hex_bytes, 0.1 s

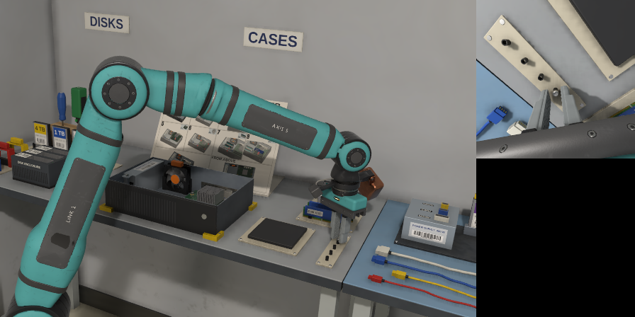R 284 603 1195, 0 100 0, -58 0 81, 18. Base. Camera 1430, 2 32 95, 100 -5 0

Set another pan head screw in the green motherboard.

7FC80B8088008087FFFFF800800800
